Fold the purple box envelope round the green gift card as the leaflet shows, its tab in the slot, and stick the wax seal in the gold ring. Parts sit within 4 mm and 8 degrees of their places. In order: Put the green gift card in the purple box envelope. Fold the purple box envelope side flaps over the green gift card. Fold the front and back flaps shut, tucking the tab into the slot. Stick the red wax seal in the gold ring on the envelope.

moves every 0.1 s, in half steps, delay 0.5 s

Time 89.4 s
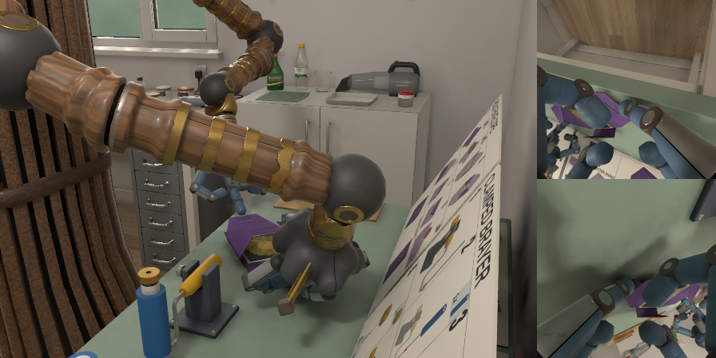C520 R508615436481581556474441577015t500499679i534500633m500534632r466500632e424519404 L481615517519582445474558577016t500501679i534500632m500466632r466500632e496539653

R494506515 L525478406506516501500
R497510508 L525486404502522500500
R497508505 L523494404496526499500e535472418
R497506505 L518498423492522499500e525476444
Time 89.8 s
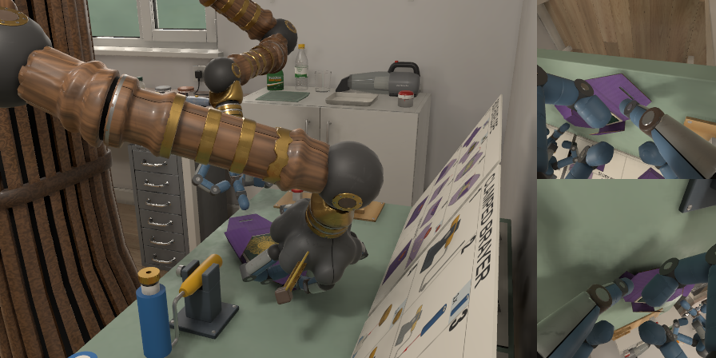C520 R507611438481581555474442577015t500500679i534500633m500534632r466500632e421518402 L484607507515588455473548584015t500500679i534500632m500466632r466500632e509538635

R497506506 L509498462
R495506507 L503498494496502499500
R497504506
R497504505t500499501
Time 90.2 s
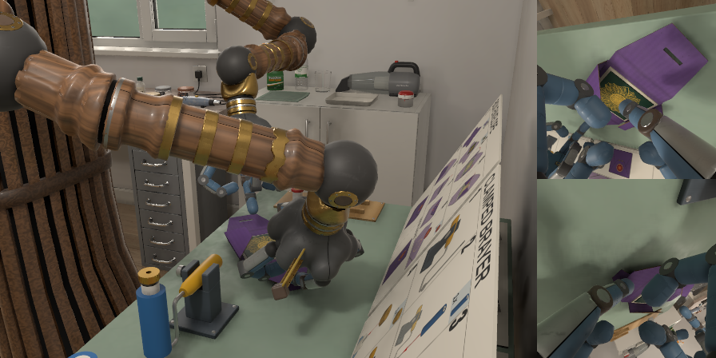C520 R506613440481581556474441577014t500500678i534500633m500534632r466500632e421519403 L489603486507590457485544588015t500500679i534500632m500466632r466500632e518533613

R498504502
L498500502
R498500502
R498496502
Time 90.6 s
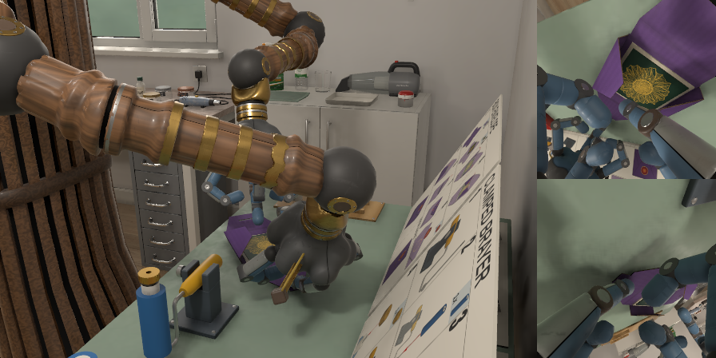C520 R506614441481581556474441577014t500500678i534500633m500534632r466500632e421520403 L491603478504589454491546588015t500500679i534500632m500466632r466500632e520532610

R498488502t500497502
R499482496t500496502
R504480485t500499500e512486500
R507486477e519488505
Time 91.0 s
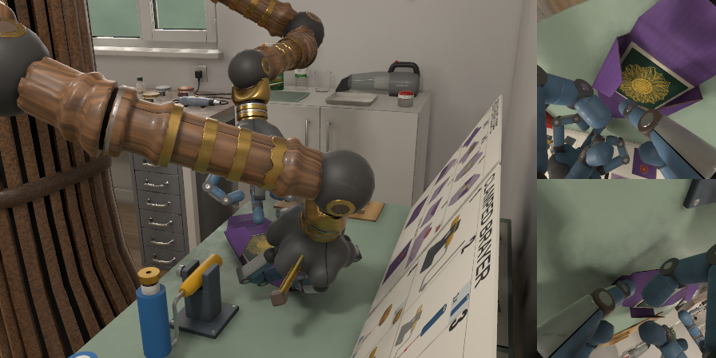C520 R506615441481581556474441577012t500502678i534500633m500534632r466500632e421521403 L491603478505588453491547588015t500500679i534500632m500466632r466500632e519532610

R509500475t500501499e522498513
R505510479e521504517
R502512488
R499510494
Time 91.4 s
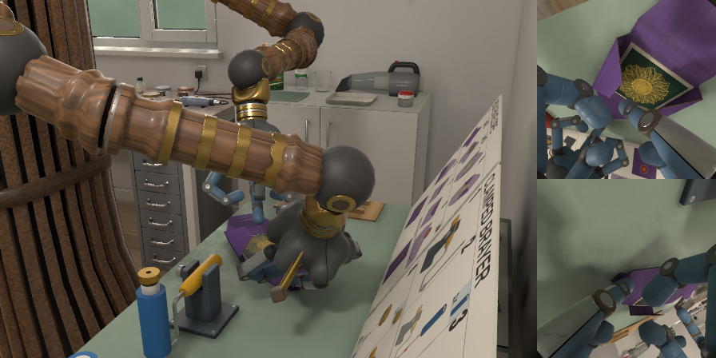C520 R506613441481581556474441577016t500499680i534500633m500534632r466500632e421519402 L491603478505588453491547588015t500500679i534500632m500466632r466500632e519532610

R498510500
hold
R498500502
hold
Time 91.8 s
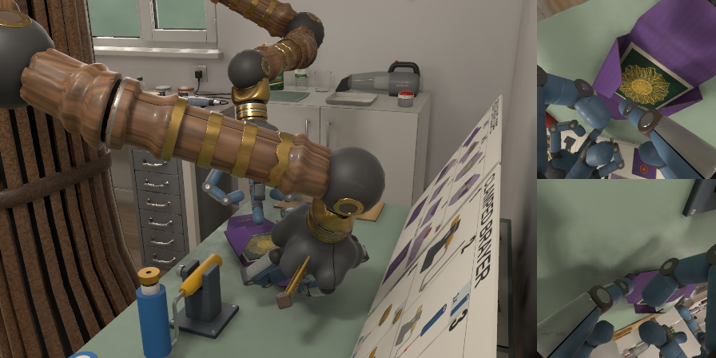C520 R508613435481581556474441577015t500500679i534500633m500534632r466500632e423519404 L491603478505588453491547588015t500500679i534500632m500466632r466500632e519532610

hold
Rt500499501 L508504467496514499500
L515510433492528499500
Rt500499501 L519518417494532501500
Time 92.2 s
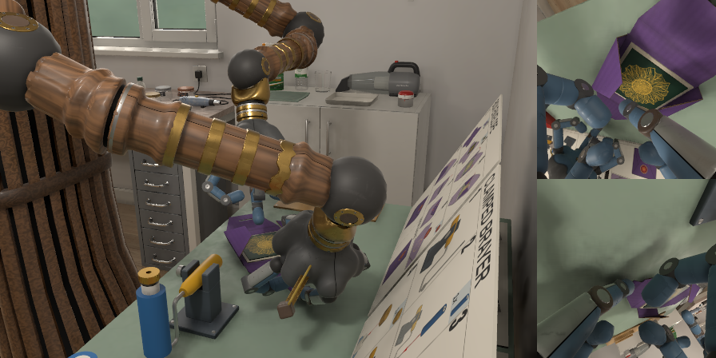C520 R508615435481581556474441577014t500501678i534500633m500534632r466500632e424520405 L491603479505588453491547588015t500500679i534500632m500466632r466500632e519532610

L519526415498528500500
Rt500498501 L516532423500524500500
R498498502t500497501 L514534438498520500500
L508528458e499496452
L505522479e498502470
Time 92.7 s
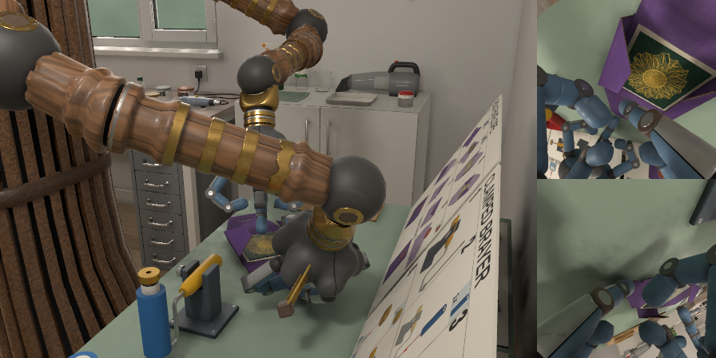C520 R508615435481581556474441577013t500501678i534500633m500534632r466500632e424520405 L494605466497587450506550587015t500500679i534500632m500466632r466500632e522528601

Rt500497502 L501514494e496506486
Rt500497502 L498510500e495508495
Rt500497502 L498508502t500501500e495506497
Le497504496
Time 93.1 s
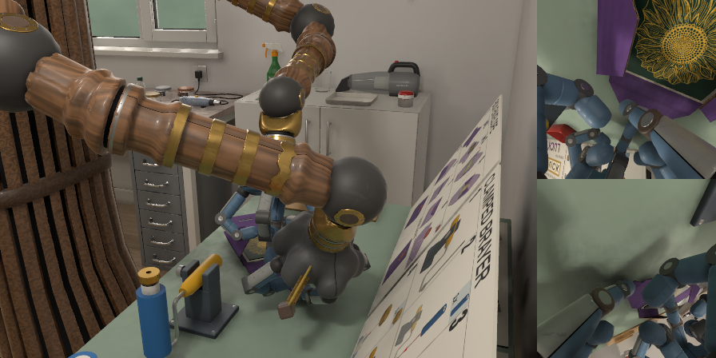C520 R508615435481581556474441577013t500501678i534500633m500534632r466500632e424520404 L497613452490587451517550585015t500500679i534500632m500466632r466500632e523526586

L500504502
Lt500504502
Rt500496502
L498502502t500506503
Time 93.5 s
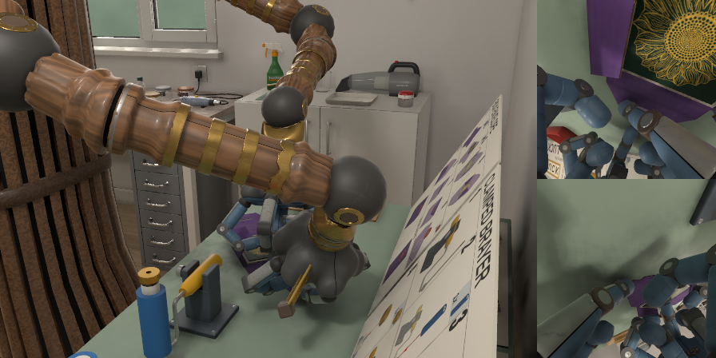C520 R508615435481581556474441577014t500500679i534500633m500534632r466500632e424520404 L497615451490586451517550585013t500497678i534500632m500466632r466500632e523527585

hold
Lt500507504
Lt500506504
R497500506500502500500t500495502 Lt500507504
R495500511 Lt500508504
R494500513
R495500511 Lt500509505
R495502509
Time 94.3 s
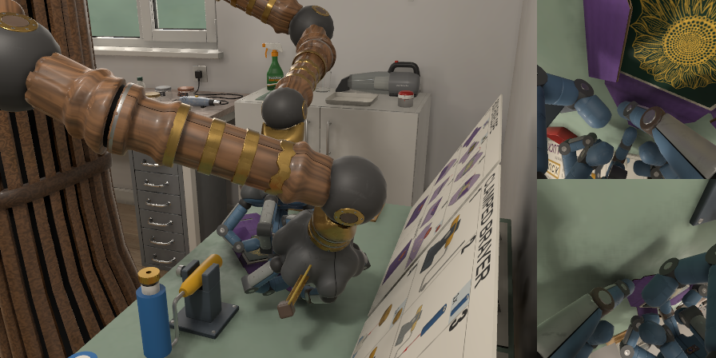C520 R508615435481581556474441577014t500501679i534500633m500534632r466500632e424520404 L497615451490586450517551585013t500498677i534500632m500466632r466500632e523527585

R497502506t500497502 Lt500509505
R497498505506500503500
R497496505513500504500 Lt500510505
R499496504515500504500 L500506502502502500500
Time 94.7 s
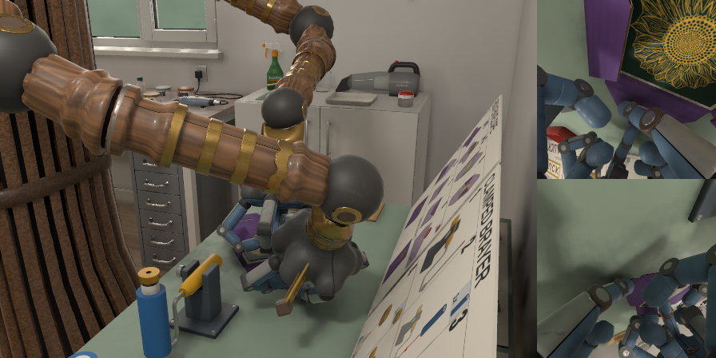C520 R507615436482581556475441577015t500499679i534500633m500534632r466500632e423520404 L497615451490586450517551584013t500498677i534500632m500466632r466500632e523527585

R497496505513500504500t500500499
R497496506511500505500t500502499
R497496506508500503500 Lt500514506
R497496508t500502499 Lt500515506
